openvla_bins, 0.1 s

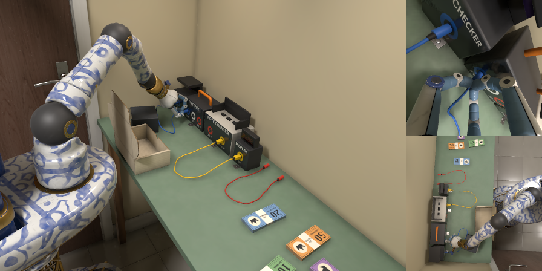R -92 -111 1504, 55 47 69, 76 6 -65, 1, tips 0 -11 133, 3 1 130, -10 5 133. Base. Camera 745, 6 -85 -52

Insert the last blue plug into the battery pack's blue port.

128 128 128 128 128 128 16 128 122 130 134 131 131 122 131 131 128 128 128
